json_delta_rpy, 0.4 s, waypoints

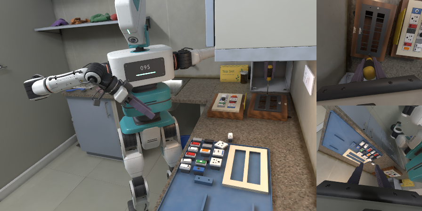R 421 -60 284, 0 67 -74, -100 0 0, 46. L 36 830 174, 1 0 -100, -39 -92 -1, 29. Base. Camera 1238 -209 666, -90 21 -39, 27 96 -11

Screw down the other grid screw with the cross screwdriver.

{"right": {"position": {"x": 0.0, "y": 1.0, "z": 0.4}, "rotation": {"roll": -0.1, "pitch": 0.0, "yaw": 0.0}}, "left": {"position": {"x": -1.0, "y": 0.0, "z": -3.0}, "rotation": {"roll": 0.2, "pitch": 0.1, "yaw": -54.5}, "grip": 0.00}}
